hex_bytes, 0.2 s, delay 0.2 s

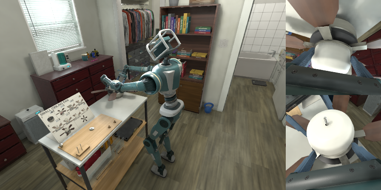R -315 751 1643, -49 78 -40, -65 -1 76, 108. L -380 751 1549, 20 77 61, -95 -1 33, 110. Base. Camera 906, -2 49 87, 100 4 0

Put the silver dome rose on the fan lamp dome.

8178046CE8008008000007F18036CE80A7FA803000800800800
